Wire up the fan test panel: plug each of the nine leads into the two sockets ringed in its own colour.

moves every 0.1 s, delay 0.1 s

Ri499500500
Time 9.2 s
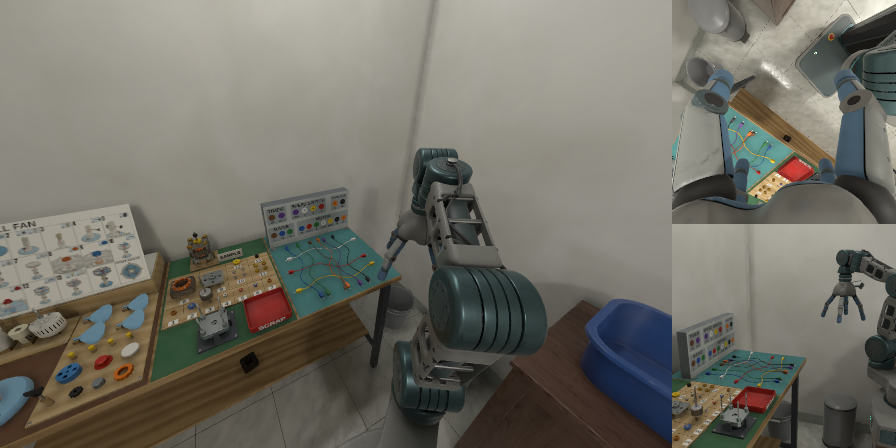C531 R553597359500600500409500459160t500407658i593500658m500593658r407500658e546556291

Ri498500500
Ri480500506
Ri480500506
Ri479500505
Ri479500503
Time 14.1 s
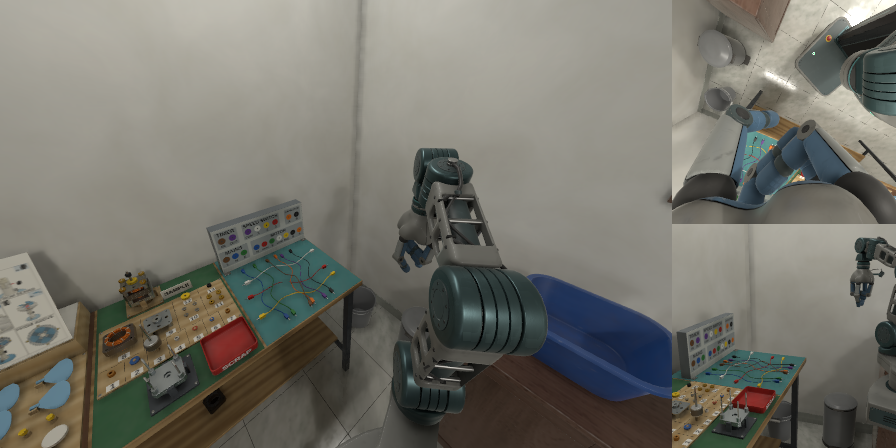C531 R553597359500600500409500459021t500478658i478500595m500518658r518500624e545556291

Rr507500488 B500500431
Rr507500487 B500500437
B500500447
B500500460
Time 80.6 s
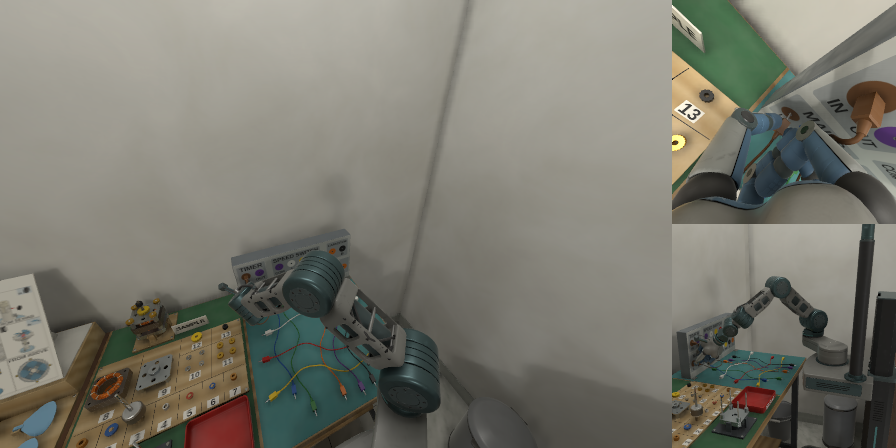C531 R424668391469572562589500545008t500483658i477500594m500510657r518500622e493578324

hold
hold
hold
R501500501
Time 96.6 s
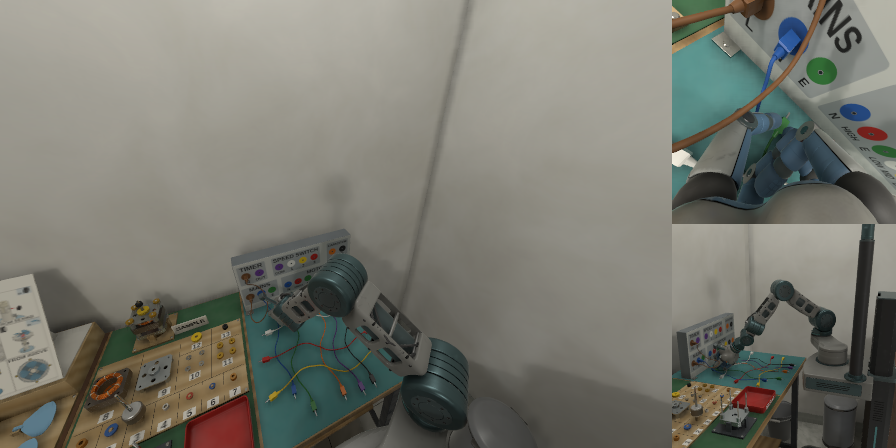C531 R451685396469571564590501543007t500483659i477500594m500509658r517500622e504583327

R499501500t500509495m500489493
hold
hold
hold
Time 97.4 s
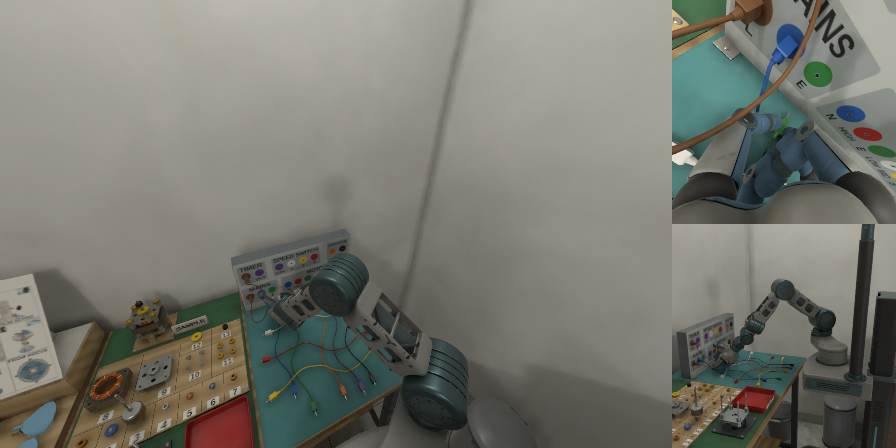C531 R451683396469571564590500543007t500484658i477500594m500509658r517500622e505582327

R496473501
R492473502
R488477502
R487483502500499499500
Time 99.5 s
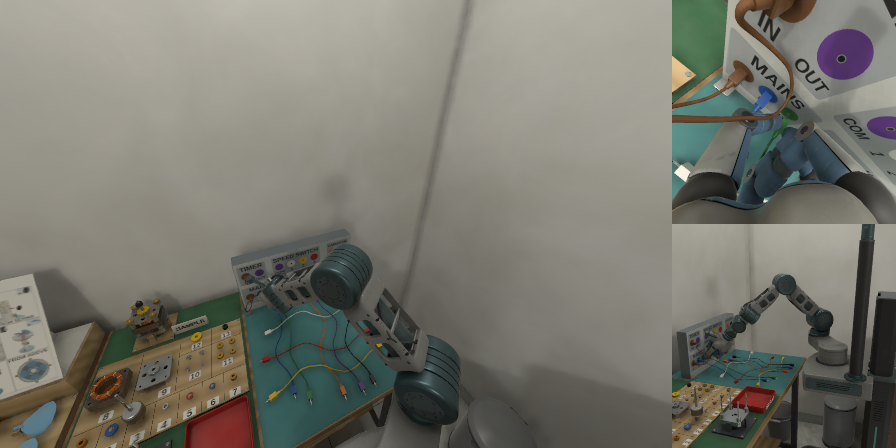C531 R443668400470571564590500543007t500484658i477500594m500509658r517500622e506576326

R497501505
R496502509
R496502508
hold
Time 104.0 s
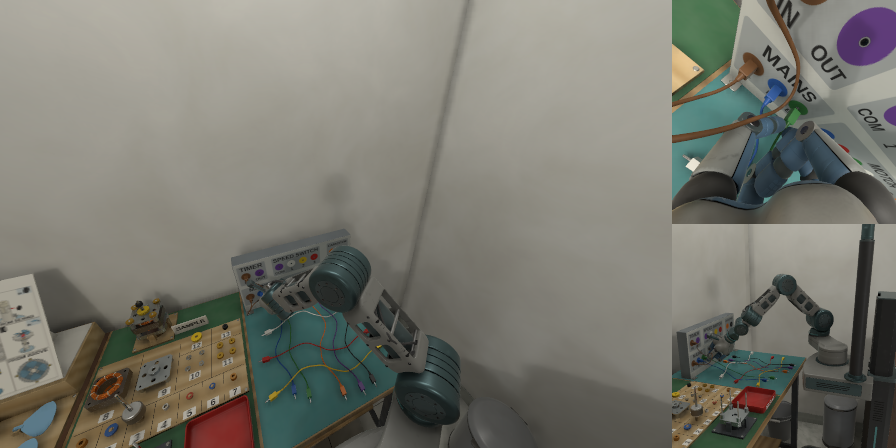C531 R444671397470571564590500543000t500490658i477500594m500509657r517500622e505576325

R496497509
R495498511t500505498m500494495
R495498513t500507497m500493495
R495498515t500509496m500491494
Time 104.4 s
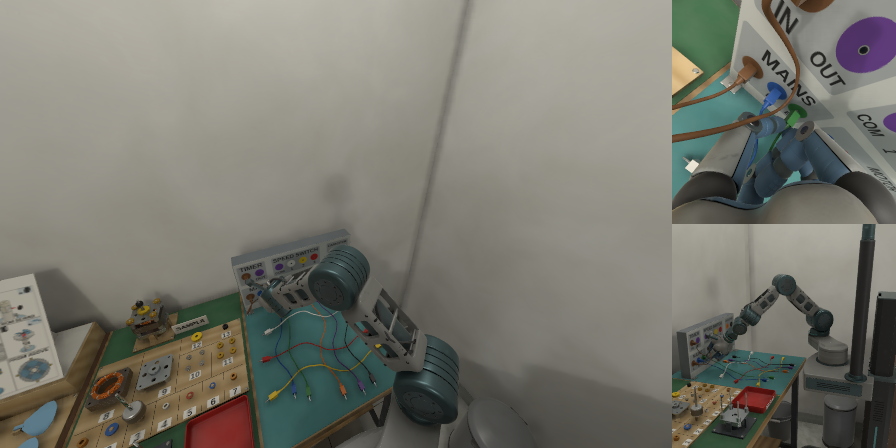C531 R442670398470572563590500543001t500490658i477500594m500510657r517500622e504576326

R495500513t500511495m500486492
R494499514t500512494m500484491
R494500514t500514493
hold
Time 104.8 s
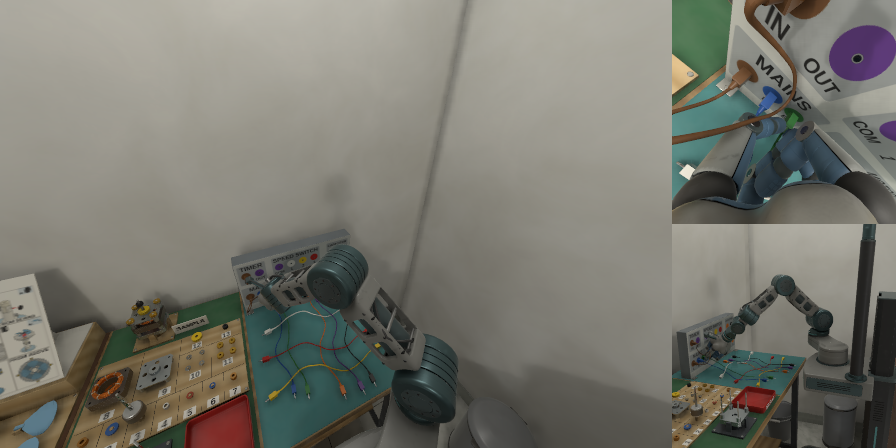C531 R442670400470572563590500543001t500491657i477500594m500510656r517500622e504577328

hold
Rt500489499m500508500
hold
Rt500489498m500508500
Rt500487499m500508500
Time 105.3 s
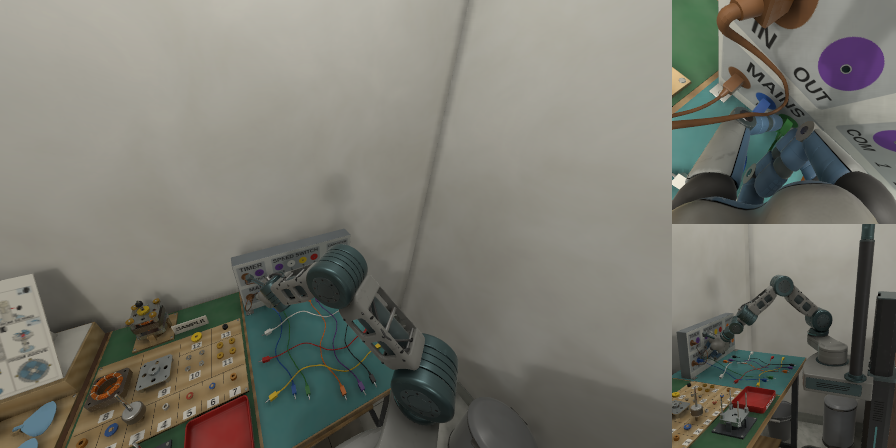C531 R441670402470571564591500542015t500482656i477500594m500517656r517500622e504577327

Rt500491502m500504501
Rt500491504m500501501
Rt500495507m500498501
Rt500500505
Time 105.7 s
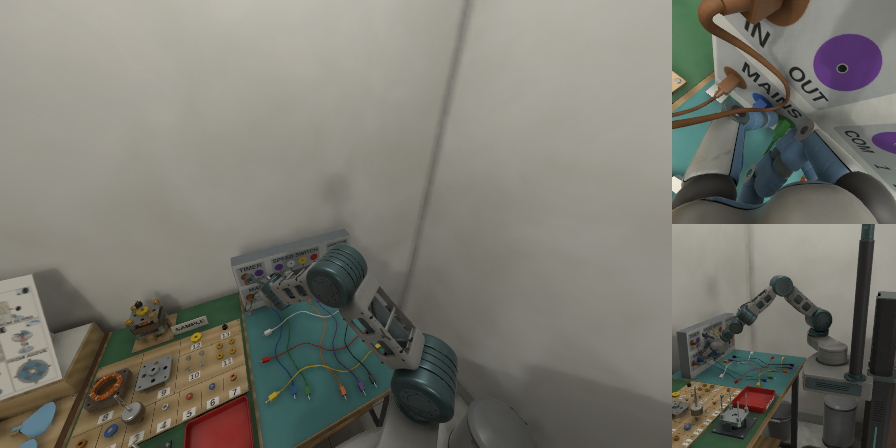C531 R441670403470571564591501542027t500475657i477500594m500521657r517500622e503578328

Rt500502505m500498500
Rt500502502
Rt500501500
Rt500499496
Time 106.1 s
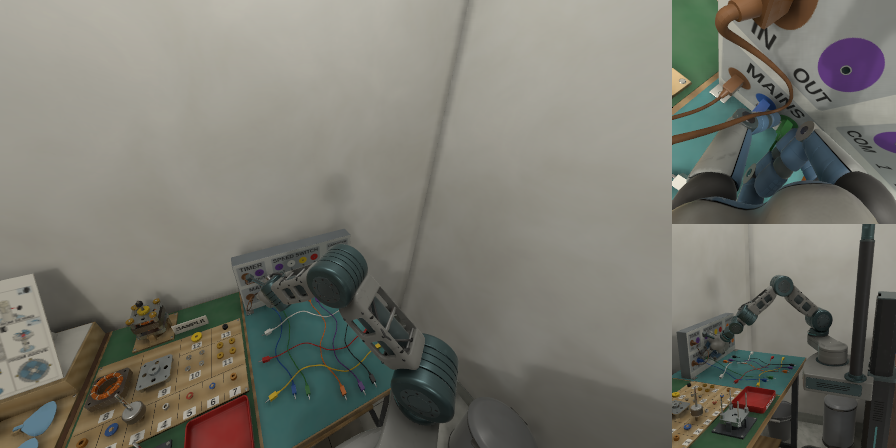C531 R441670403469571564590501543020t500480661i477500594m500519657r517500622e504578328

Rt500490497
Rt500489497
Rt500488497
Rt500492499
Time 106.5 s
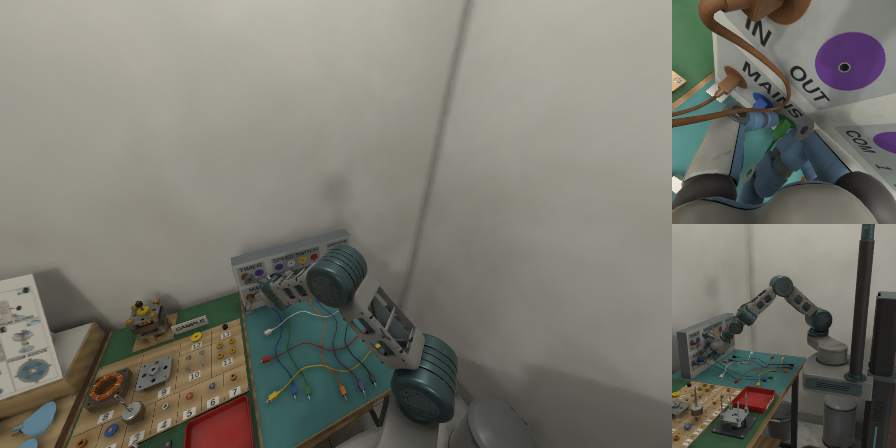C531 R441670403470571564591501542024t500476655i477500594m500519657r517500622e503578328

Rt500496503
Rt500505505
Rt500506504
hold
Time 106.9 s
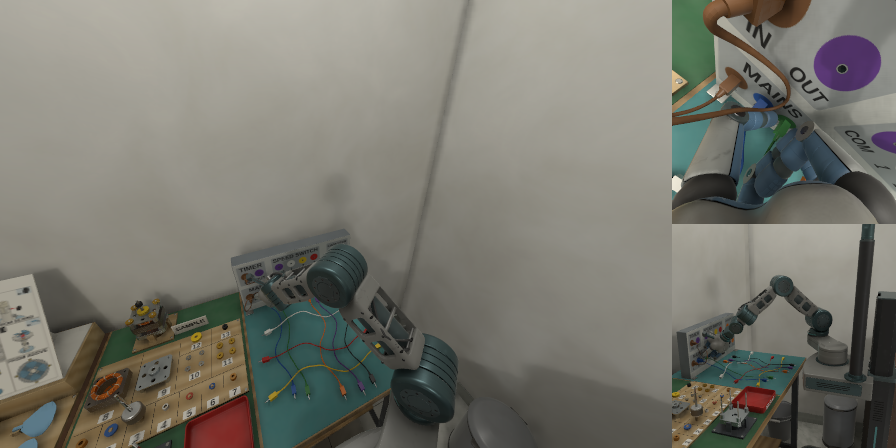C531 R441670403469571564590501543023t500477657i477500594m500519657r517500622e504578328

hold
hold
R501497498t500500501
R502491496
R504483492t500500501
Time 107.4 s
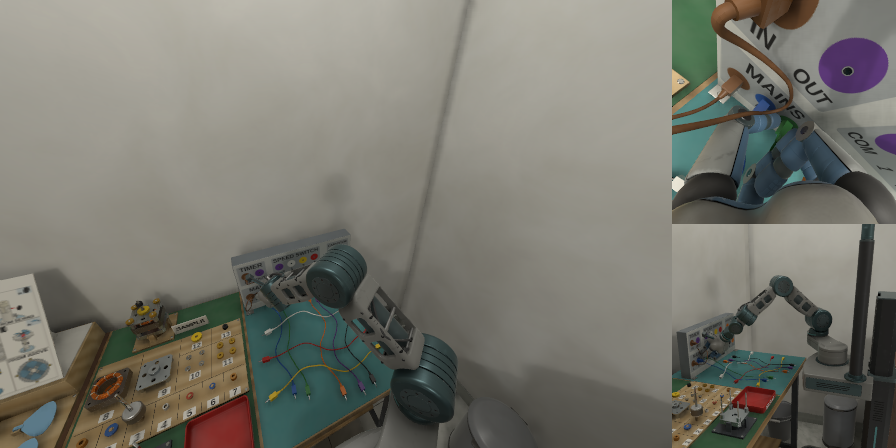C531 R441670402470571564590501543019t500480658i477500594m500519657r517500622e504578328

R507477487
R510470479e522483480
R513466474m500499501
R516464469
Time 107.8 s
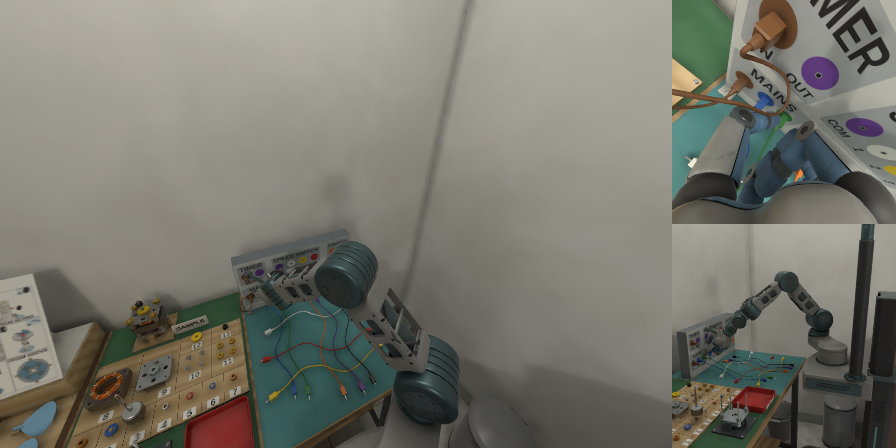C531 R444661397469571564590500543019t500480659i477500594m500519657r517500622e510572322

R517466466
R517467465
R519468466499502499500
R520476470496506498500
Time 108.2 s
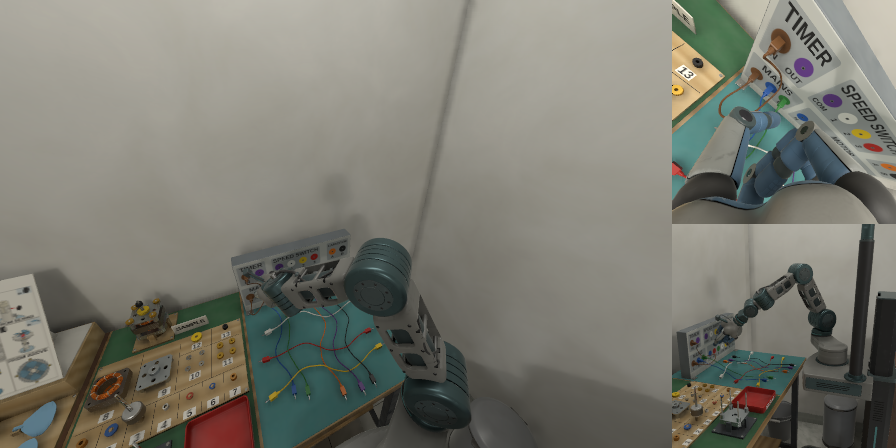C531 R450646383469570564590501543019t500480659i477500594m500518658r517500622e522563312

R522485475493510497500
R525497483490516496500
R528507488488521496500
R531515492487525497500
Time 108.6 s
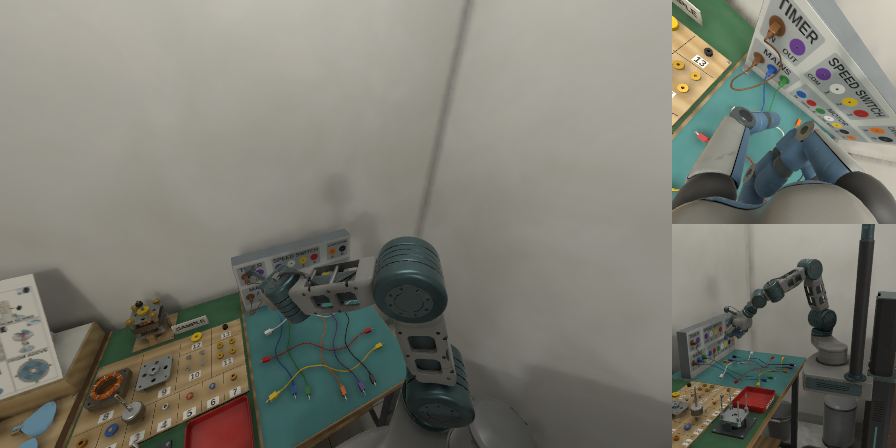C531 R460639373480576561595501531018t500480659i477500594m500518658r517500622e529559307

R534518494489528498500
R536520495492530499500
R536522494495531499500
R537522494497531500500
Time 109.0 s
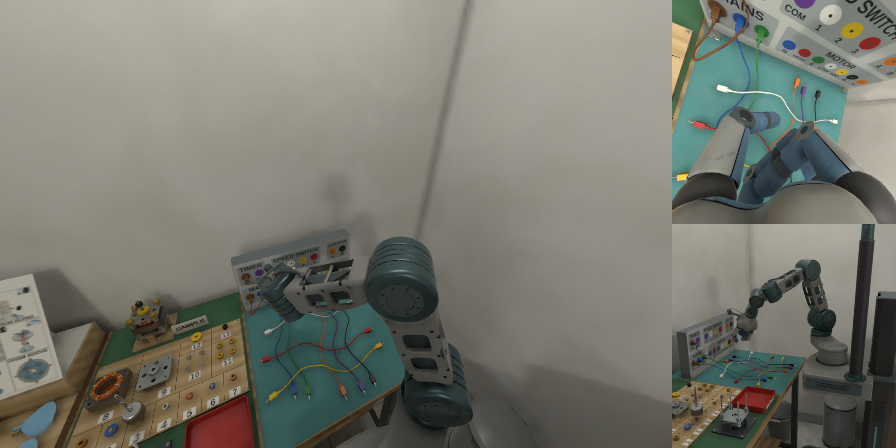C531 R474646369503585552600501493018t500480659i477500594m500518658r517500622e527560308

R538522493499531500500
R538522493500531499500
R537522494501531498500
R537522495502530498500e491513504
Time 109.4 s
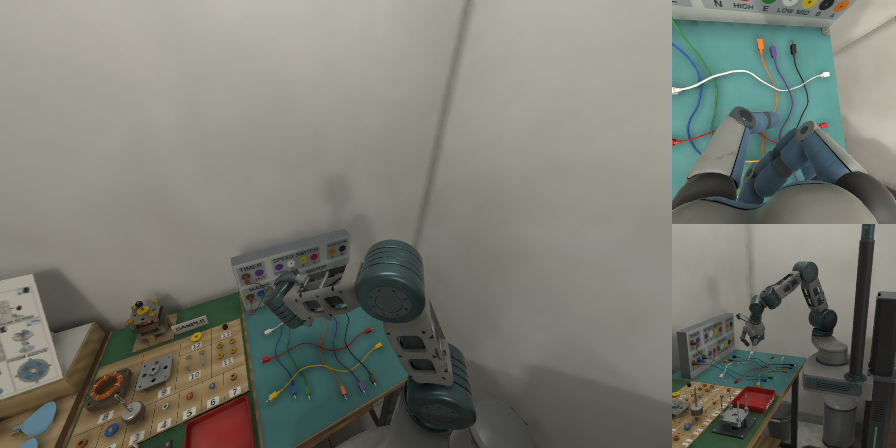C531 R490656366524587544587501450018t500480659i477500594m500518658r517500622e523562309

R537522495502530497500e494522500
R534520494502527497500e494530497
R528517495503523496500e493531497
R520513497502517497500e496524498
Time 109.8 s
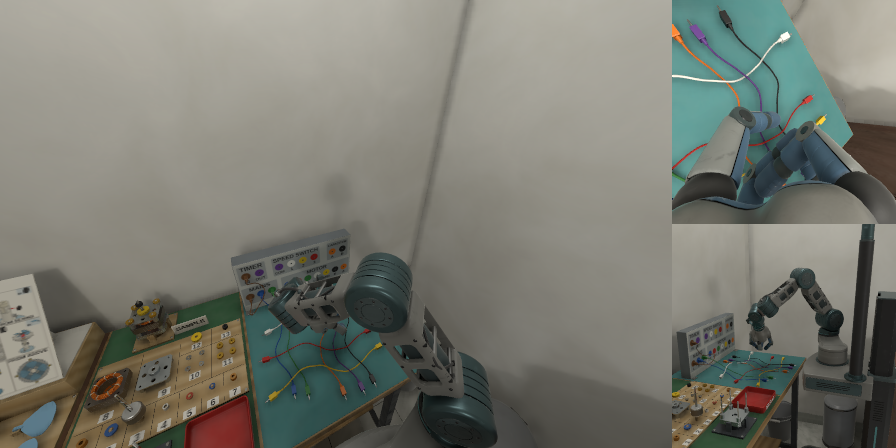C531 R506665364544584531558500419018t500480659i477500594m500518658r517500622e520571310

R513508498501511498500e497516500
R507504499e498509500
Re499503500
hold
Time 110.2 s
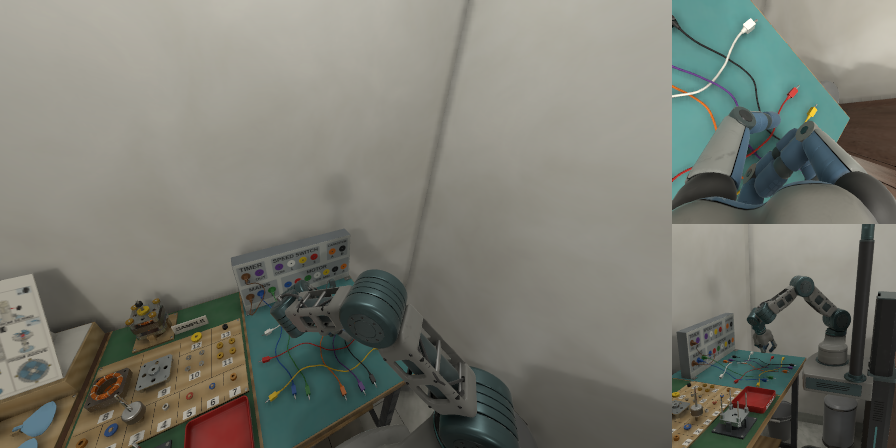C531 R512668362551582525543500410018t500480659i477500594m500518658r517500622e519578309

R500500501500500500500
hold
R503501501501501499500
R507504503501501498500
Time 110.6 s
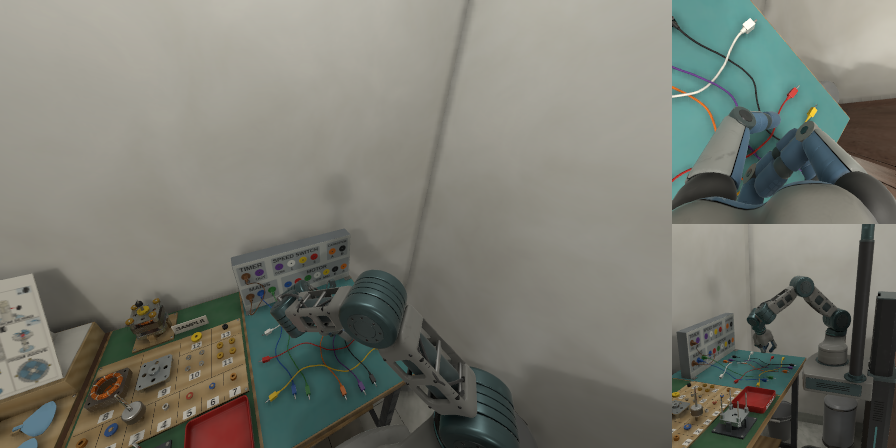C531 R512668363551582525543500410018t500480659i477500594m500518658r517500622e519578309

R515510508502502495500
R524515513503503493500
R529520515504504492500
R530523515504504492500
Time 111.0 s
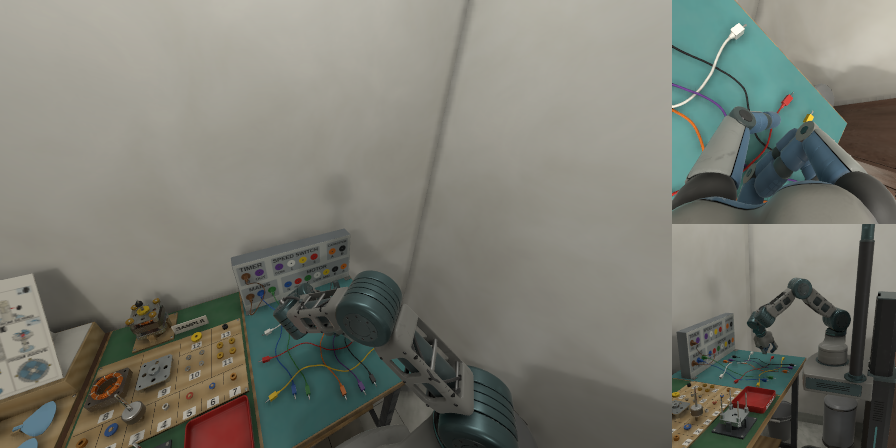C531 R518672366557578525540500409018t500480659i477500594m500518658r517500622e517581312

R525525512503503493500
R518524509502502496500
R510520505501501498500
R504514501
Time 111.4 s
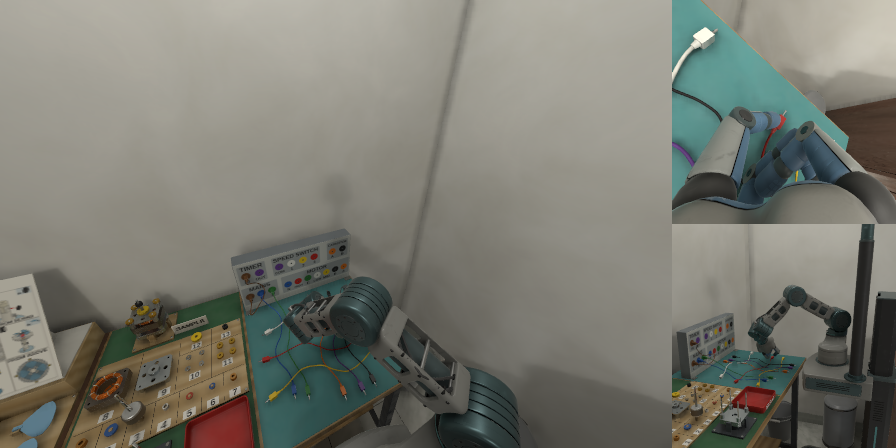C531 R529682371566571525536500407018t500480659i477500594m500518658r517500622e515590317

R500508500
hold
R500500500
hold
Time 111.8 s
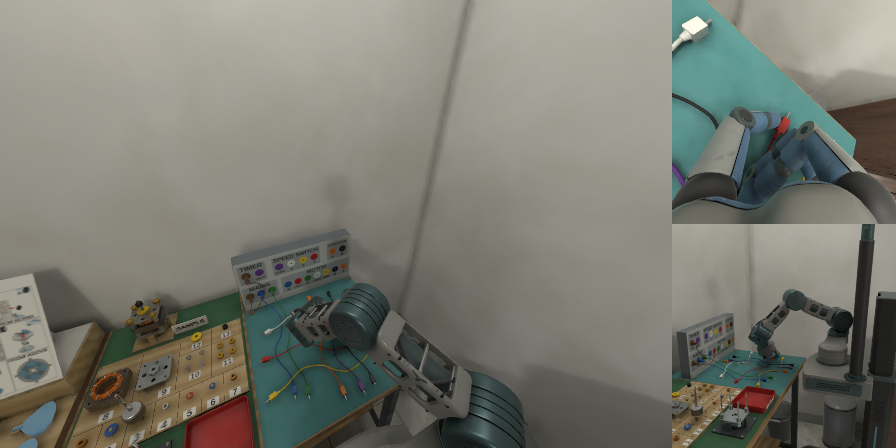C531 R530685371566571525535500406018t500480659i477500594m500518658r517500622e515594317

hold
hold
R500499500
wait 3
Rt500503501m500490499
Rt500503500
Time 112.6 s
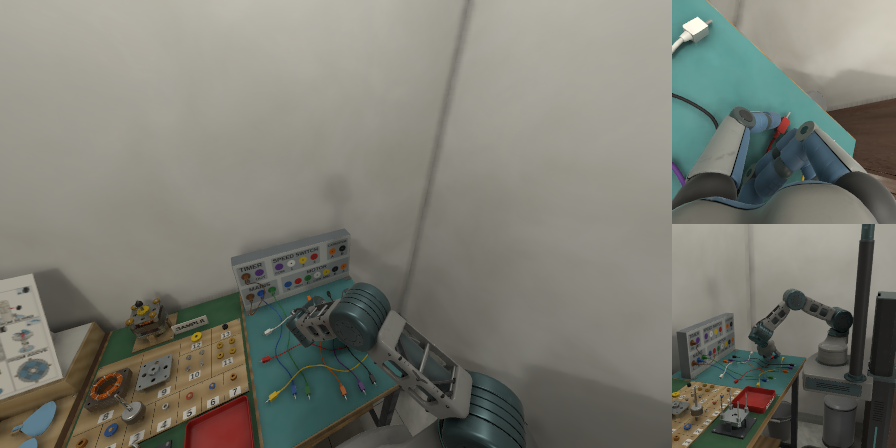C531 R530685371566571525535500407018t500480659i477500594m500518658r517500622e515594317

Rt500503499
Rt500502498m500495499
Rt500504497m500493497
Rt500506496m500491495
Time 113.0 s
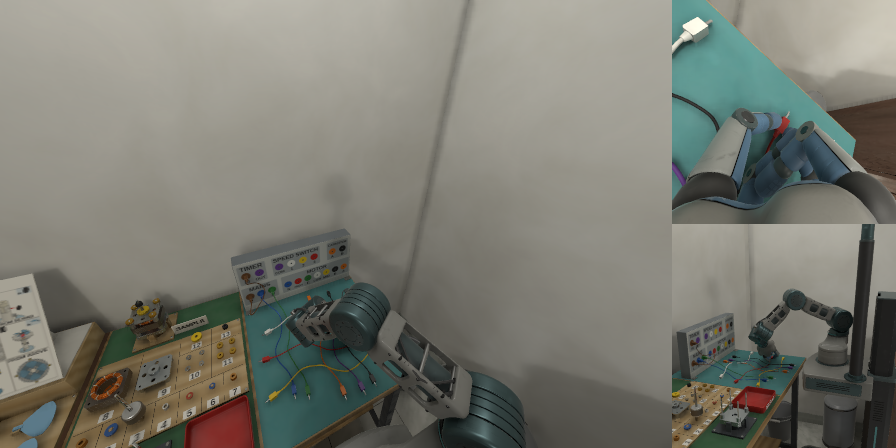C531 R530685371566571525535500407009t500482659i477500594m500510658r517500622e515594317

Rt500507495m500489493
Rt500508495m500488492
Rt500509496m500488492
Rt500510497m500486492
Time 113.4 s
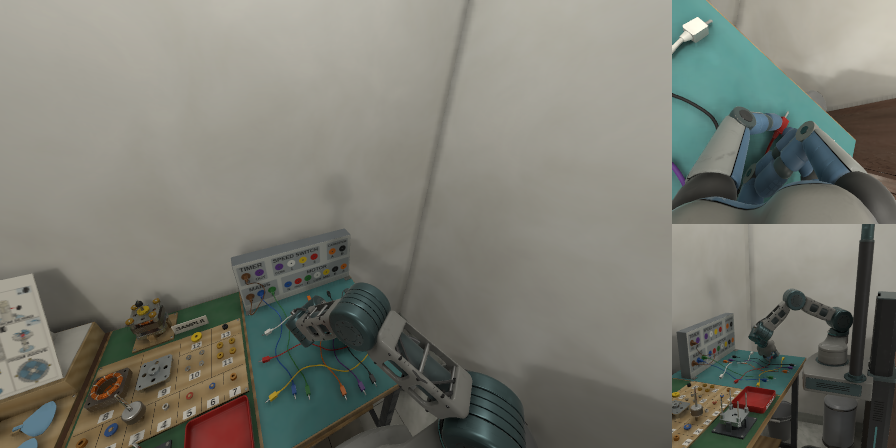C531 R530685371566571525535500407007t500483657i477500594m500509657r517500622e515594317

hold
hold
hold
R500496500
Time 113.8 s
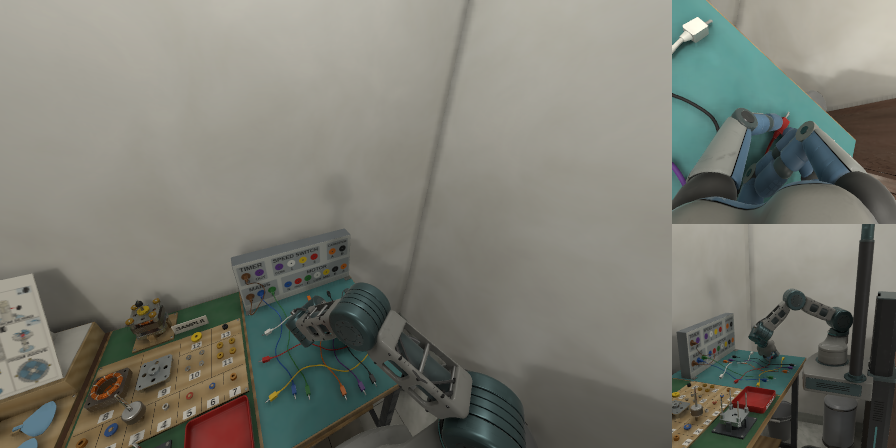C531 R530685371566571525536500407007t500484658i477500594m500510657r517500622e515594317

R500491500
R499485500500499500500
R497480502500497500500
R491476504500492500500
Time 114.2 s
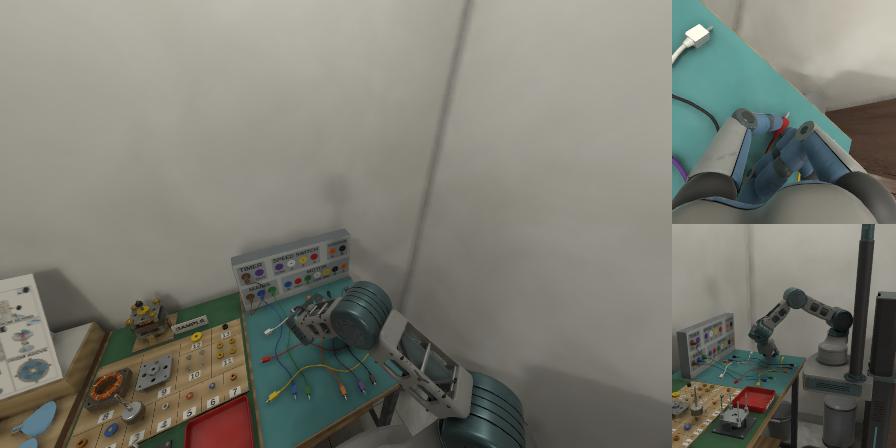C531 R530682371566571525536500407007t500484658i477500594m500510657r517500622e515592317

R484476507500487500500
R476479510500481500500e502489486
R471483514500476500500e502489487
R468486515500473500500e504487487
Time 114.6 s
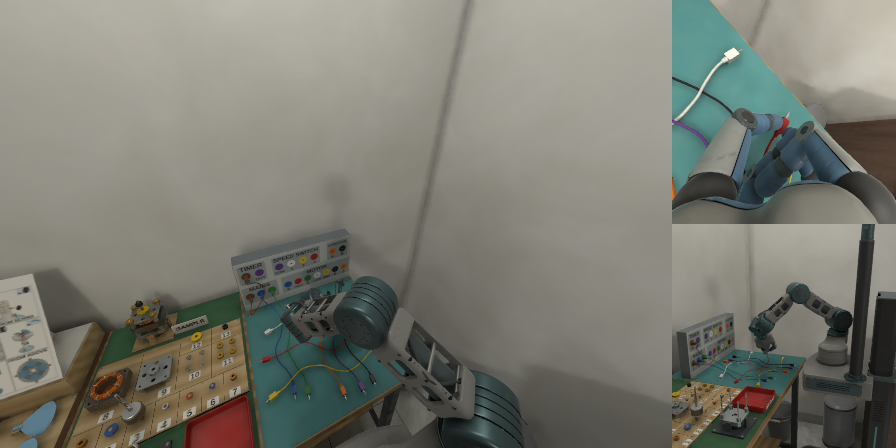C531 R524673374560571536552500415007t500484658i477500594m500510657r517500622e517586312

R465488516500470500500
R465487517501470500500
R465487517501470500500e509478498
R466488518500470500500e511476503
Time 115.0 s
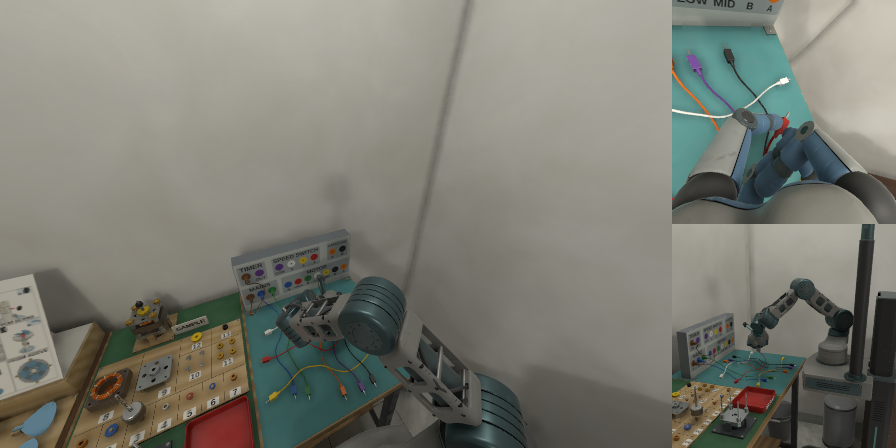C531 R509667382541571558582500442007t500484658i477500594m500510657r517500622e519580308

R465491519499470500500
R466492518500470501500e514484505
R466494518500470501500
R466497520500469501500
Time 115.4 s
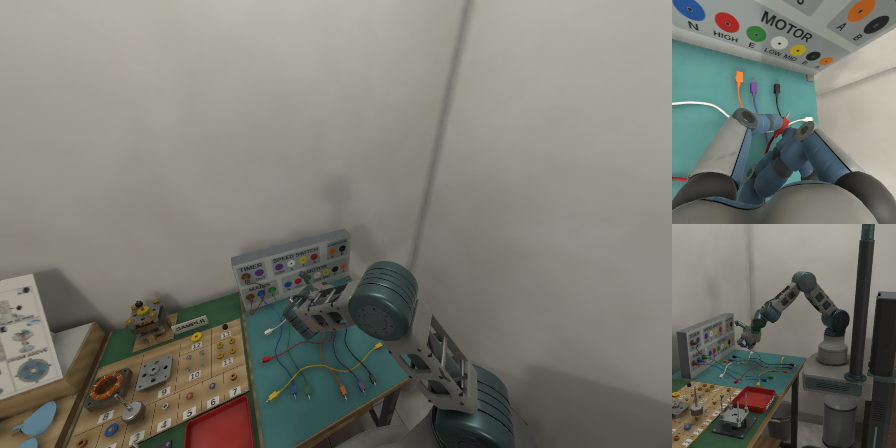C531 R494663390513571569598499482007t500484658i477500594m500510657r517500622e523572310

R467499520500470501500
R469500520500473501500
R471502520500476501500
R476506521500482500500
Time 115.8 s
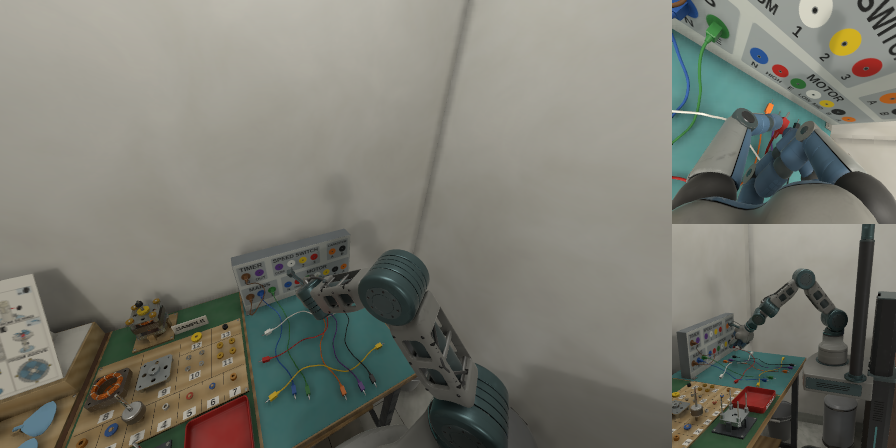C531 R479662398484571569597500523007t500484658i477500594m500510657r517500622e527570315

R482510521500487500500e499512519
R486512519e496515515
R492512516
R496509511500499501500
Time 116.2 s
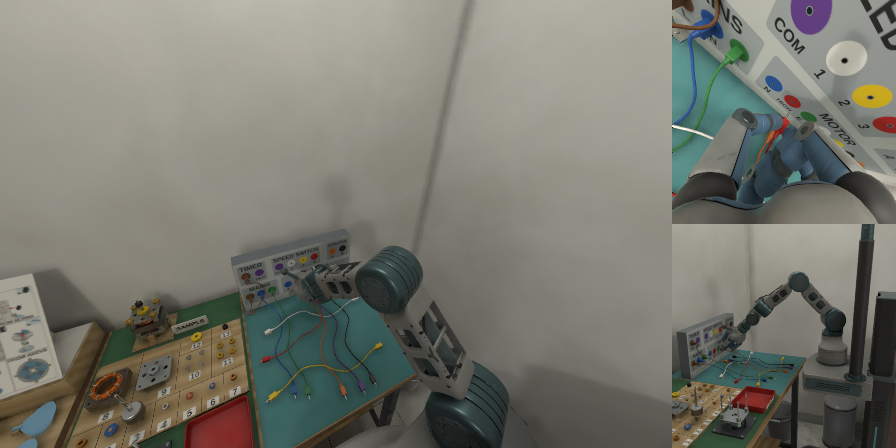C531 R470665406471571564591499542007t500484658i477500594m500510657r517500622e527574322

R497507507
R499503504
hold
R500500500
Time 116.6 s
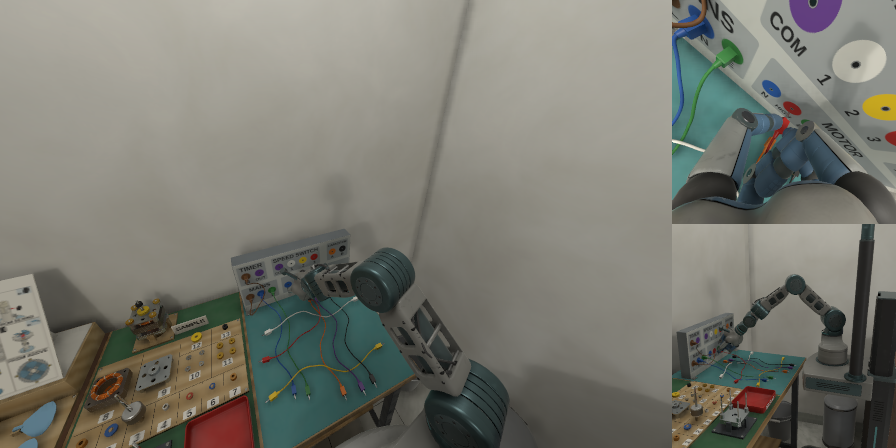C531 R469668409470571564591500542007t500484658i477500594m500510657r517500622e525577325

hold
hold
R499500503499501500500
R497500505499502500500
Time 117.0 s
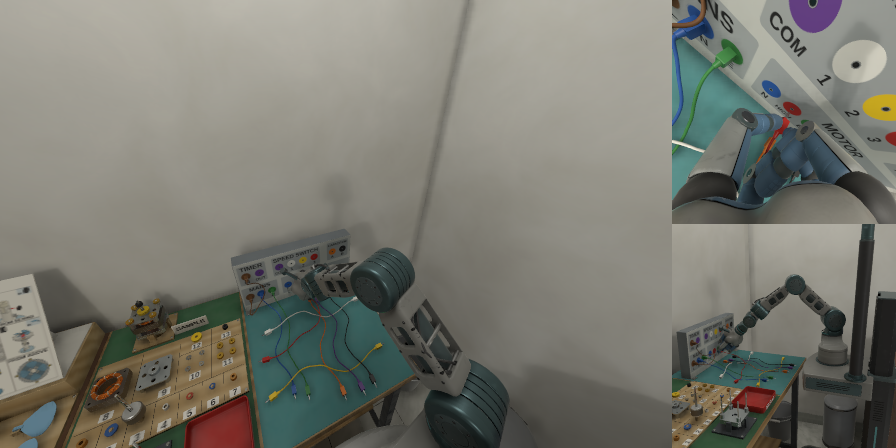C531 R469668409470571564591500542007t500484658i477500594m500510657r517500622e525577325

R497500506500502500500
R497500505
hold
hold
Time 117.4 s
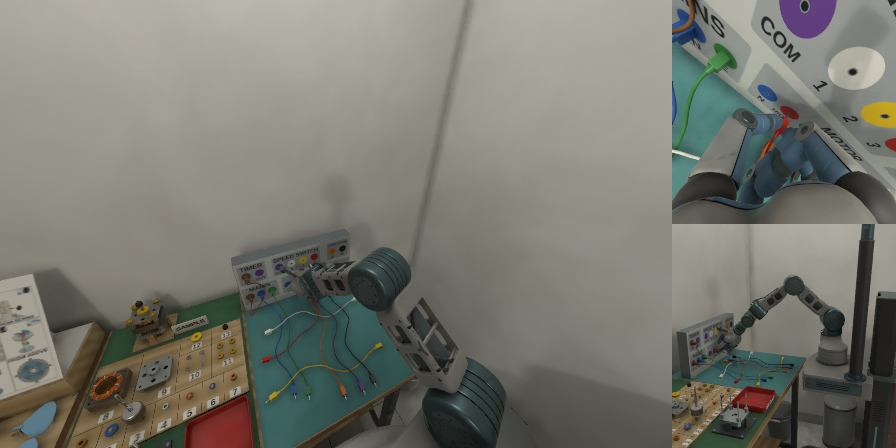C531 R468668411471571564591500540007t500484658i477500594m500510657r517500622e524578327

hold
R498501505
R496502508
R496502508
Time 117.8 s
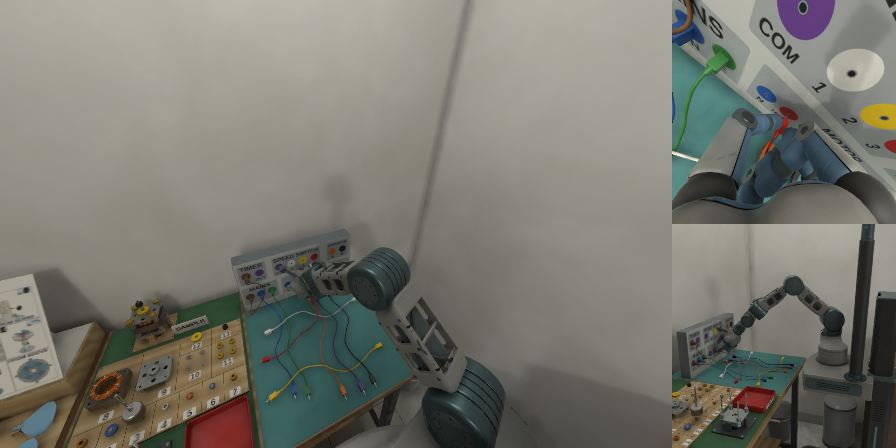C531 R467668412472571564592500540006t500484658i477500594m500510657r517500622e523579327

hold
Rt500499500m500497499
Rm500495498
Rm500493498
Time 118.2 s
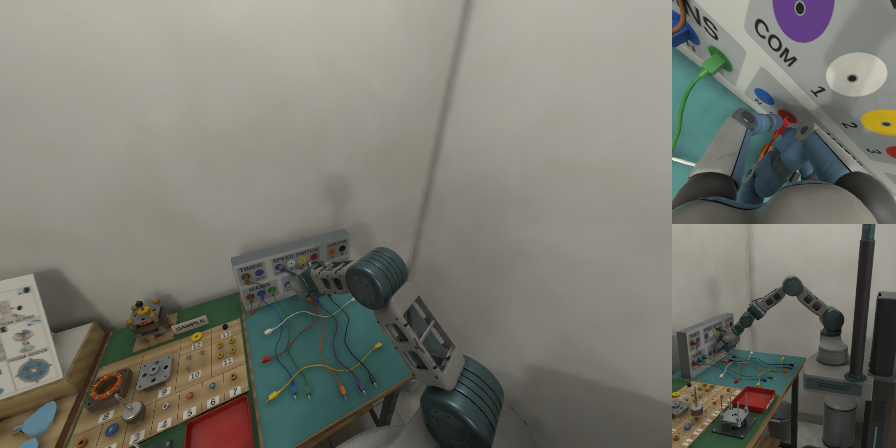C531 R467669413472571564591500540007t500484658i477500594m500510657r517500622e523579329

Rt500503499m500491496
Rt500491499m500508500
Rt500487498
Rt500489497
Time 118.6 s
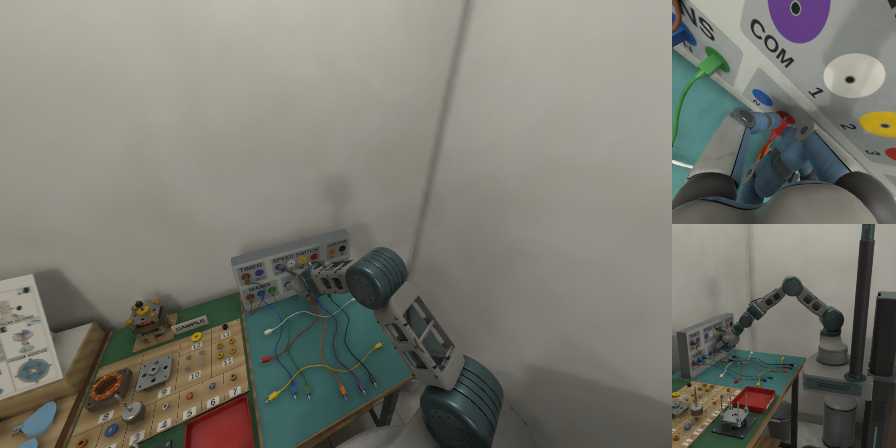C531 R467669414472571564592500540010t500480658i477500594m500509657r517500622e523579329

Rt500497500m500508500
Rt500505502m500504501
Rt500507502m500501501
hold
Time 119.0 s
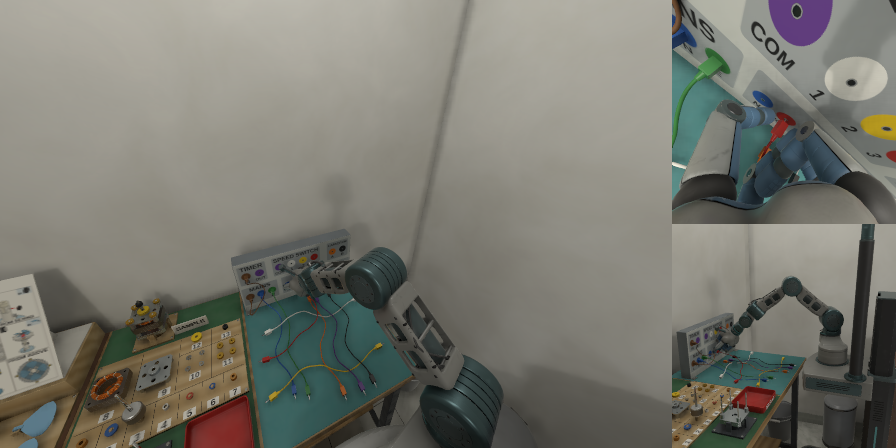C531 R467669414471571564592500540028t500472657i477500594m500519657r517500622e523580329

Rt500503500m500499500
hold
hold
R501500497
R502501494
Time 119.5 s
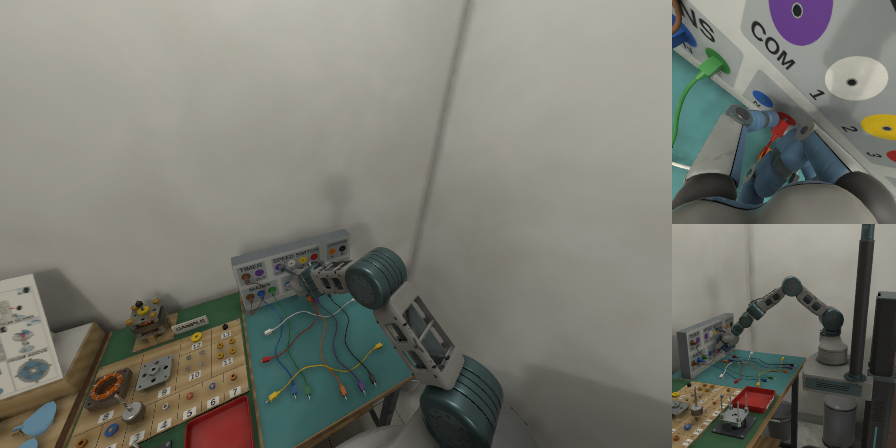C531 R467669414471571564592500540022t500478658i477500594m500518658r517500622e523580329

R503503491500499500500
R504504489500498500500
R503504490500498500500
R503503492
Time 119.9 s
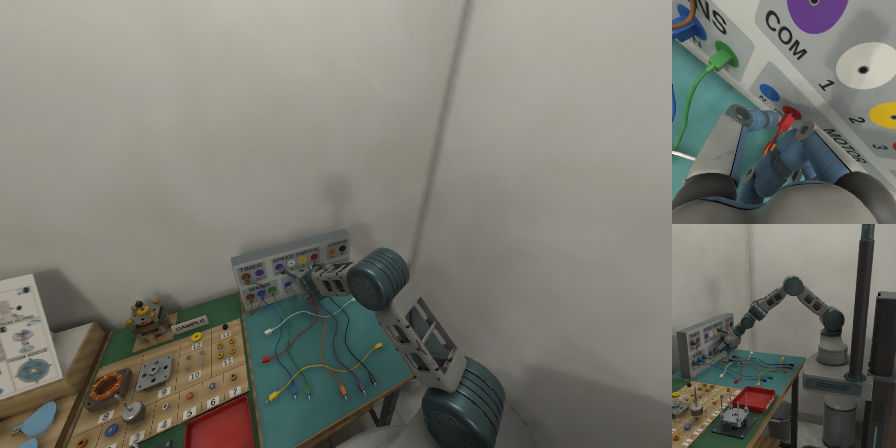C531 R468670410471571564591500542021t500478658i477500594m500518658r517500622e524579327

hold
hold
hold
Rt500511500m500491500
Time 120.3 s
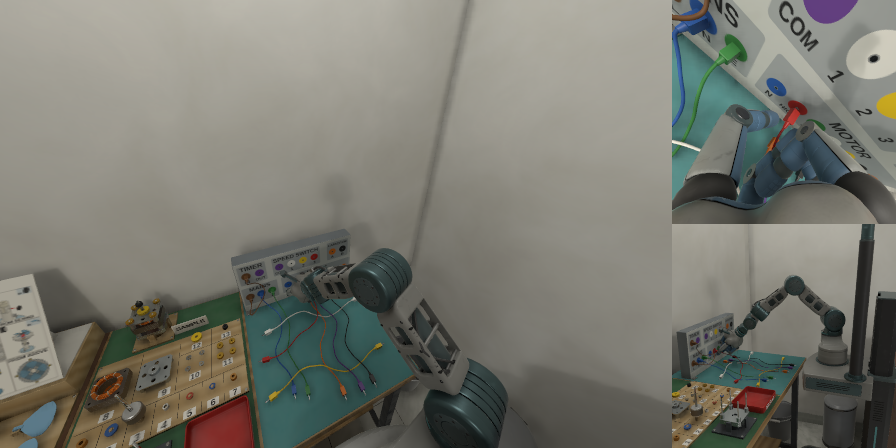C531 R468671408470571564591500542021t500478658i477500594m500518658r517500622e524578326

Rt500515499m500490498
Rm500489497
hold
Rt500504498m500492496
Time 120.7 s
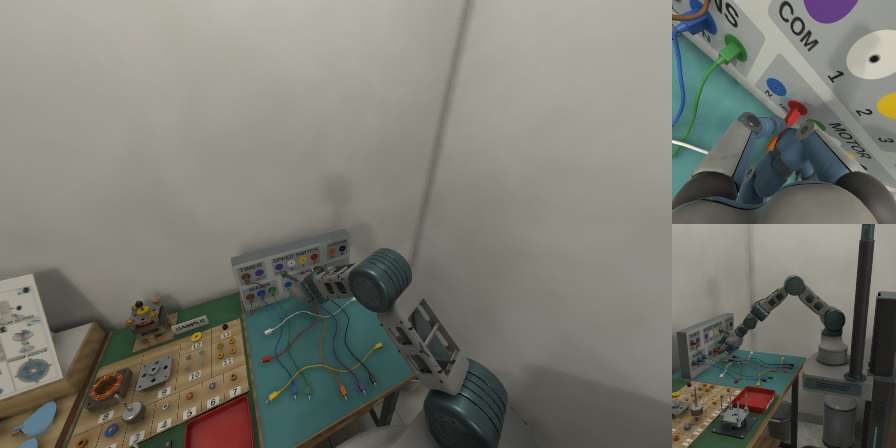C531 R468671408470571564591500542001t500490658i477500594m500510657r517500622e524578326

Rt500506497m500487494
Rt500508496m500485492
Rt500509495m500484491
Rt500511493m500483489
Rt500513492
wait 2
R498499502
R497498505
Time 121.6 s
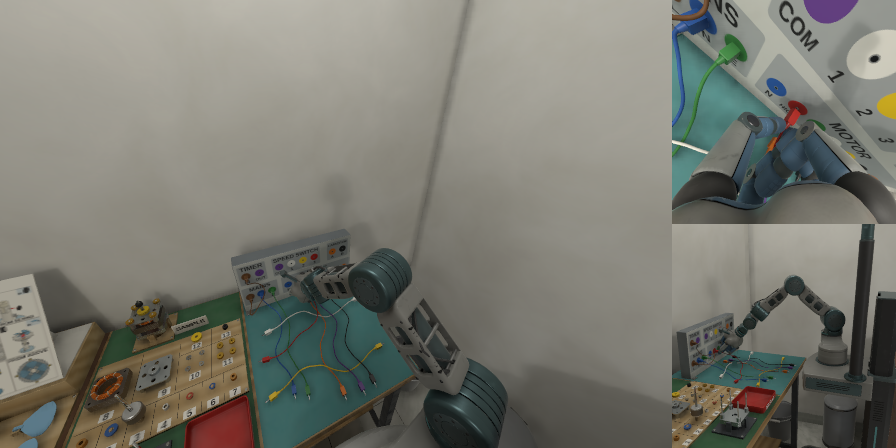C531 R468671408470571564591500542000t500490657i477500594m500510657r517500622e524578326

R496498508
R495497510t500503500m500494498
R495497512t500504499m500490496
R494497514t500506498m500487494
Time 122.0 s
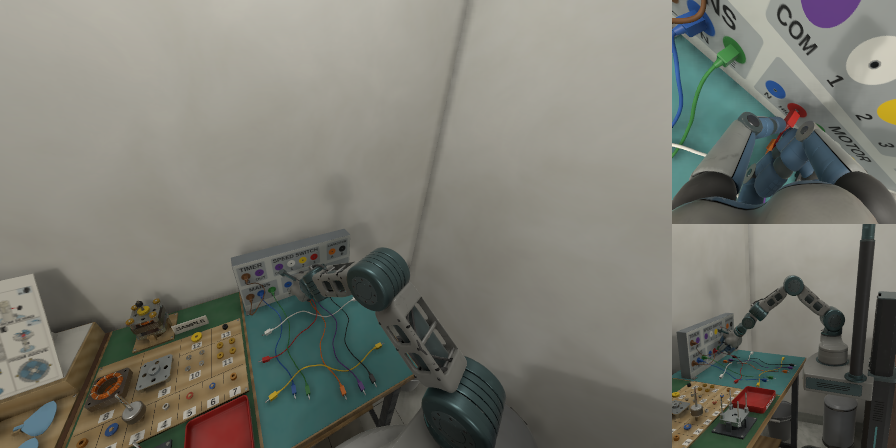C531 R467670410470571563591500543002t500490658i477500594m500510657r517500622e523579327

R495499513t500509496m500485493
R493499516t500512494m500484491
Rt500514492m500483490
R494500512502500501500
